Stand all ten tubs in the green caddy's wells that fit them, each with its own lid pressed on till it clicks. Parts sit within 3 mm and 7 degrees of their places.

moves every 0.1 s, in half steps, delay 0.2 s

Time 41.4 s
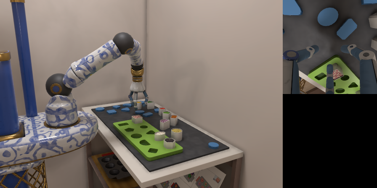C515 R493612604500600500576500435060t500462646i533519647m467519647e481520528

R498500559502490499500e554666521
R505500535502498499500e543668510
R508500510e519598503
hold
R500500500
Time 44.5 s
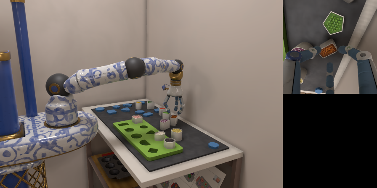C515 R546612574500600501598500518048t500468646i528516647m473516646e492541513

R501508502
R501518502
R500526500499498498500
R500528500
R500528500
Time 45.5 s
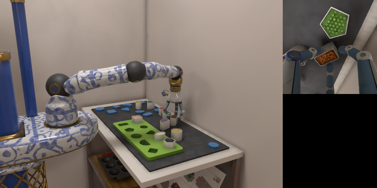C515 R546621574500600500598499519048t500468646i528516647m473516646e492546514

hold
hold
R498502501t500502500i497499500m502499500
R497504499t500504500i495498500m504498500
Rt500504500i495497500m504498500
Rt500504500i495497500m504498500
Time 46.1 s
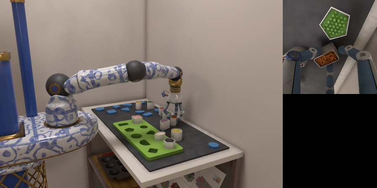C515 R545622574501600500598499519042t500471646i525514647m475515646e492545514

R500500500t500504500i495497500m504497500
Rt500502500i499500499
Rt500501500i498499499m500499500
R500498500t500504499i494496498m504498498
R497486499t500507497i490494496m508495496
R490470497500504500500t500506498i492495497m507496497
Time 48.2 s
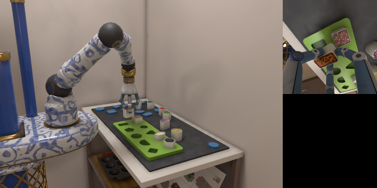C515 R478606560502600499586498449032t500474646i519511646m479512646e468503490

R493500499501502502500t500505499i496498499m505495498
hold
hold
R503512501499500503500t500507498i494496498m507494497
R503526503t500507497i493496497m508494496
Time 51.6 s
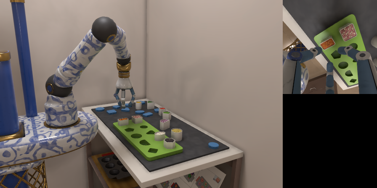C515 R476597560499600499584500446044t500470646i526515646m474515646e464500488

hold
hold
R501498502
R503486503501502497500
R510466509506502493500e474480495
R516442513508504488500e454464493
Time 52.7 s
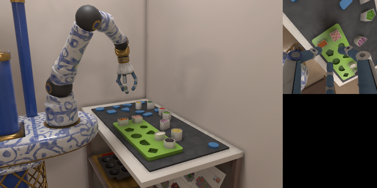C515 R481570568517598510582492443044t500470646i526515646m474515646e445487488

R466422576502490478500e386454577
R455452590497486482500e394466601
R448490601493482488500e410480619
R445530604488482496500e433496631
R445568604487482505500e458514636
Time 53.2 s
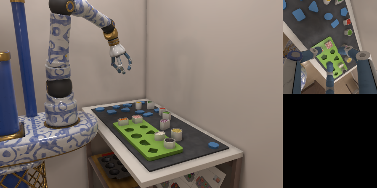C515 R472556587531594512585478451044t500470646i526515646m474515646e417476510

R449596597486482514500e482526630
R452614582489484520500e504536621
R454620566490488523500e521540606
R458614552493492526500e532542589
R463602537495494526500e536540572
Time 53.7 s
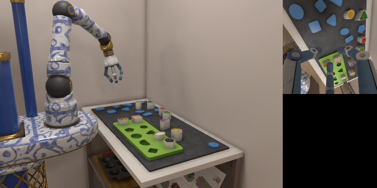C515 R458581611518598503593483467044t500470646i526515646m474515646e413484544

R467582526498496522500e535534553
R475560519500498517500e530526535
R487534510501500513500
R494514502
hold
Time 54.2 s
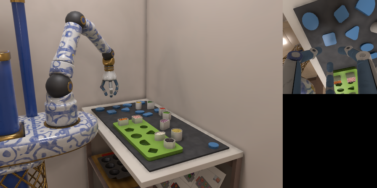C515 R450601618501600499595499469044t500470646i526515646m474515646e421492558

hold
hold
R501506502t500497500i502501500m498501500
R501514502t500492500i507504500m493504500
R501528502t500488500i511506500m489506500
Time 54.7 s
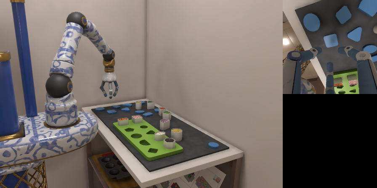C515 R450602618500600500595500469045t500470646i526516646m474515646e421492558

R500540500
R500546500
R499544498
R501534497
R502520499
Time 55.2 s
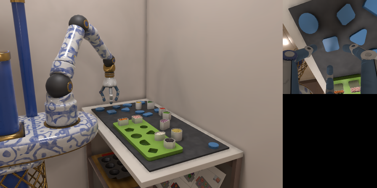C515 R450613618500600500595500469069t500458646i537521646m463521646e422496563

R500510500
hold
hold
hold
R502510499
R504524500
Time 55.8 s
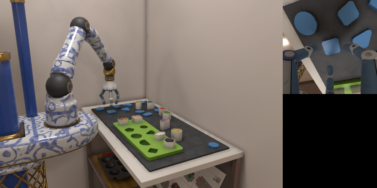C515 R450615618500600500595500469069t500458646i537522646m463521646e423498564

R504534500
R503536501
R502536499
R500534500
R500526500
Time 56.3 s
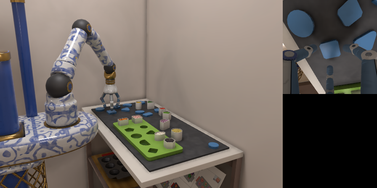C515 R451623618500600500595500469069t500458646i537522646m463521646e425502568

R500518500
hold
hold
R499500498
hold
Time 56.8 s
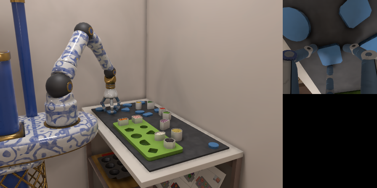C515 R451627618500600500595500469069t500458646i537522646m463521646e426504570

hold
R500500500
R500504500
R500506500
R500500500
Rm500500501
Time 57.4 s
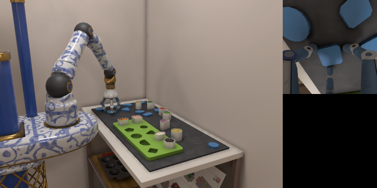C515 R451628618500600500595500469069t500458646i537521646m463521646e426504570

Ri500500501
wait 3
Rt500501500i499499500m501499500
R502500499t500504500i496497500m505497500
hold
Rt500504500i495497500m505497500
Rt500504501i495498500m505497500
Rt500504501i495498500m505497500
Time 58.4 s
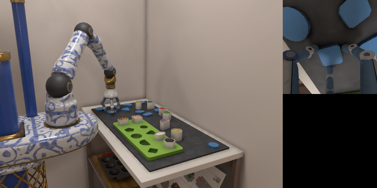C515 R451627618500600500595500469061t500461646i534519647m467519647e426504570

Rt500501499i498499499m502499499
Rt500508498i490494497m511494497
Rt500515495i482489493m519489492
Rt500519494i478487491m523486490
Rm522486491
R504490494i479487492m521486492
R508474488
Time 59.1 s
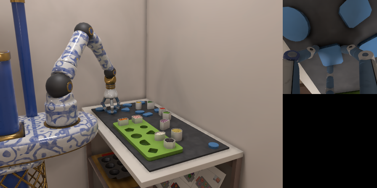C515 R451627618500600500595500469055t500464646i530518646m470518646e426504570

R525448470
R542422450
R559410428
R574412411500500500500
R581434402
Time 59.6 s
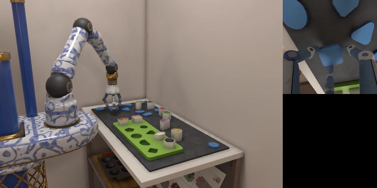C515 R459612608500600501595500469055t500464646i530518646m470518646e427494558

R582460400
R582482400
R581496402500498500500m520485492
R577500408
R569502416
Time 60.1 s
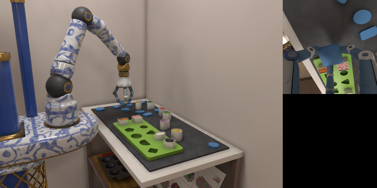C515 R479603585500600501595500469055t500464646i530518646m470518646e433487542

R552500436
R533500459i481486492
R518500480
R508500493
hold
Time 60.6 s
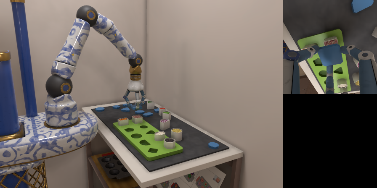C515 R493603568500600502595500470055t500463646i530518646m470517646e439487538

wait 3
R498500501
hold
hold
R500514504499502503500
R499530509
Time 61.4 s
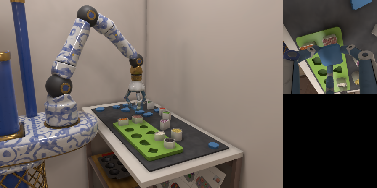C515 R493603567501600501595500470055t500463646i530518646m470517646e439487538

R500542511499500503500
R499546507i481485493m520485492
R499538503498500501500
R500528500
R500518500
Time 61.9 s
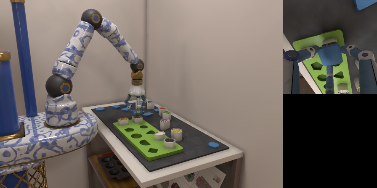C515 R493613569498600500595502469055t500463646i530517646m470517646e444491543

R500514500
R500512500
R498510501
hold
hold
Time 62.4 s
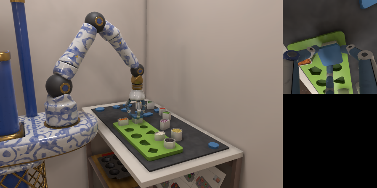C515 R493617569498600499595501469055t500463646i531517646m470517646e446493545

Ri481486492m519484492
hold
hold
R500506500
R500512500
R500518500
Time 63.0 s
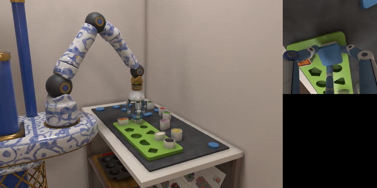C515 R493617569499600500595501469055t500463646i530517646m470517646e446493545

R499522498
R499520498i479489492m522489491
hold
R498510501
R500500500
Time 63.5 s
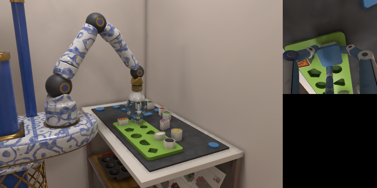C515 R493618569499600500595501470054t500462646i529517645m470517645e447494545

R499500498
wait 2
R500502500t500514496i484491495m516490495
R500500500t500505499i494497499m506497499
Rt500499500i501500500m500501500
R500498500t500499500i501500500m499501500
R500486500t500498500i501501500m499501500
R500474504t500498500i501501500m499501500
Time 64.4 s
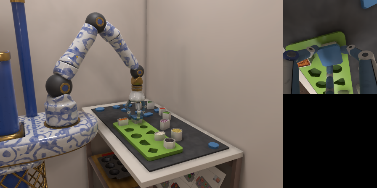C515 R493618569499600500595501469058t500461646i531518646m469518646e446494545

R500470522
R502476542i503501500m498501500
R504486574i503501500m498501500
R503496598
R502500616502498499500m498501501
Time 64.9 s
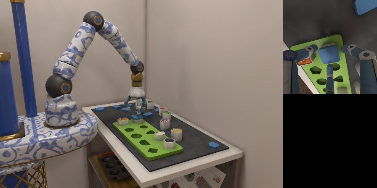C515 R493612578498600499595501469063t500459646i534519646m466520646e444493547

R503500624i501501501
R504500626
R504500626
R504500626501500497500
R503500624
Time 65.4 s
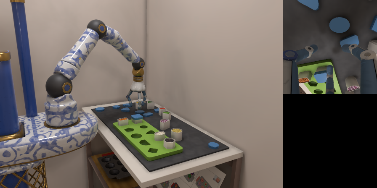C515 R494611610498600499595501470066t500459646i536521647m464521647e445506563

R504502615
R504502600504498498500
R503500572
R502500542
R501500519
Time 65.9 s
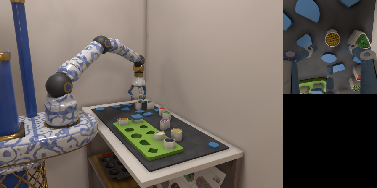C515 R494612636499600499596500471066t500459646i536521647m464521647e448526576

hold
hold
R502498499
R502500499t500503500i497498500m503498500
R502506499t500505500i495497500m504497500
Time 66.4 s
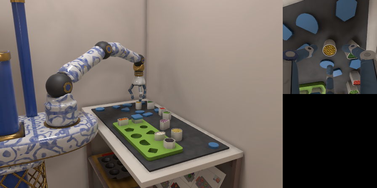C515 R495612640500600500596500471066t500459646i536521647m464521647e448528577

R500512500t500505500m505497500
R500514500500498500500t500505500i495497500m505497500
R499514498t500501500i499499500m501499500
R501518497t500505499i493496498m507496498
R501524497t500502500i498499500m502499500
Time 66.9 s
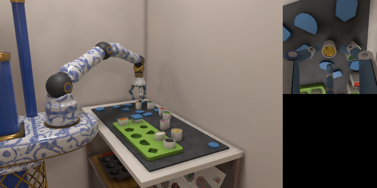C515 R495614640500600500596500472053t500465646i530517647m470517647e448529577

R500526500t500504499i494497498m505497498
R500524500t500500501i501501501m499501501
R500516500
R500510500
R500506500
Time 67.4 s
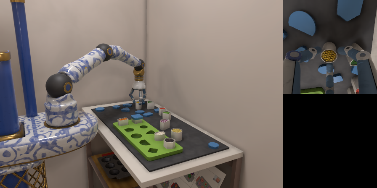C515 R495620640500600500596500472046t500468646i526515646m473515646e449532578

Ri501500500
hold
hold
R499500498t500506500i495497500m505497500
R498500496
Rt500506500i495497500m505497500
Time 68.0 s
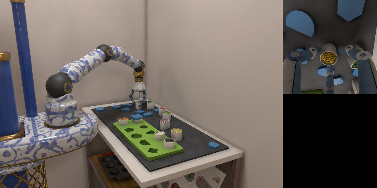C515 R495621640500600500596500472046t500469647i527516647m473515647e449532578

R499500498t500500499i495497500m505497500
Rt500502499i498499499m502499499
R499498498t500507498i492496497m507496497
R501486493t500513496i486493494m513493494
R501468482t500515495i483490492m517490492
R504444457
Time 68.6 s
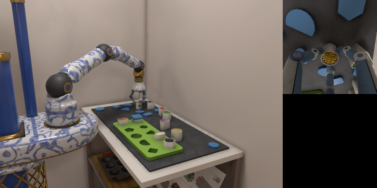C515 R495620639500600500596500472036t500475647i522513647m478513647e449530578

R506428431500498500500t500513495
R510434403i483489492
R510456386
R511478379
R512492376
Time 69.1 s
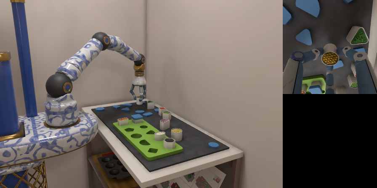C515 R496607622500600501596500473035t500475646i522513647m478513646e446509565

R513498374
R513498372
R511498374
R511500374
R511500374
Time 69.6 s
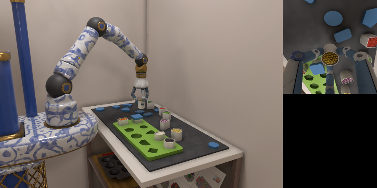C515 R500605586500600501596500473035t500475646i522513647m478513646e445495549

R512500376498498501500
R510500388
R508500404
R506498431
R504498457
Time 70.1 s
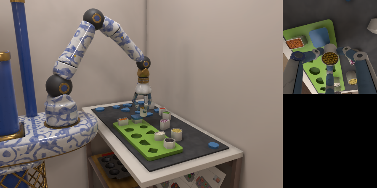C515 R503605556500600501596500474035t500475646i522513647m478513646e445489535

R502500480
R501500493
hold
hold
R499512503499502503500
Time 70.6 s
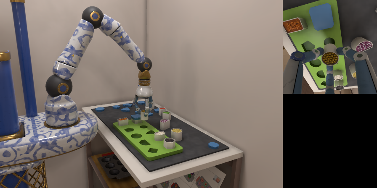C515 R503605550500600501596500474035t500475646i522513647m478513646e446488533

R497526503
R497538503
R496540502
R498536501
R500528500
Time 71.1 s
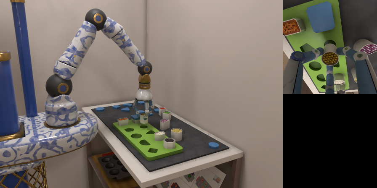C515 R503614551499600500596501473035t500475646i522513647m478513646e450491535

R500518500
R499514498
R499514498m517491492
R500516500
R500514500
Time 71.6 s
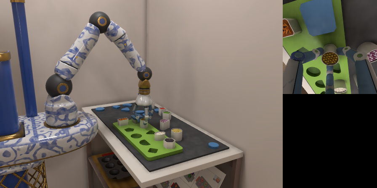C515 R503619551499600500596501473035t500475646i522513647m478513646e453494537

R500512500
hold
R500502500
hold
hold
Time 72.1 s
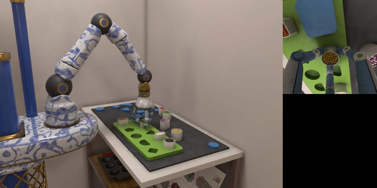C515 R503621551499600500596501473035t500475646i522513647m478513646e454495537

Rt500509496i488491494m513493494
R500500500t500503499i496497499m504498499
R500498500t500499500i500501500m499500500
R501496502t500499500i501501500m499501500
R500486500t500499500i501501500m499501500
R501472502t500498500i502501500m498501500
R505458511t500495500i504502500m495503500
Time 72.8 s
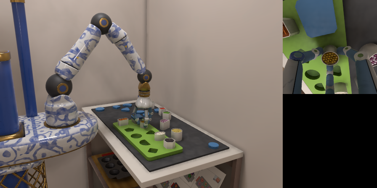C515 R503619551499600500596501473039t500473647i524514647m476514647e453494537

R512456525500496500500t500494500i504502500
R526470548500492500500t500496500
R538488573500488500500
R549500593500486500500
R554502605500484500500
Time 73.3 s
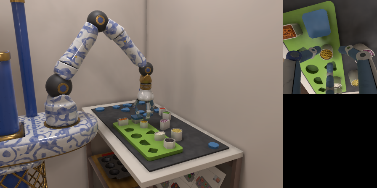C515 R508611560499600500597501478050t500467647i528516647m472517647e452494539

R555500609502482499500
R556500611501482497500
R556502611501482497500
R555502609501482497500
R552502600502484499500
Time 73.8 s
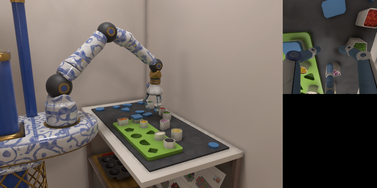C515 R521611586499600499600501492050t500467647i528517647m471517647e461510553

R545500585504488498500
R534500562503490497500
R521500537
R509500516
R504500505
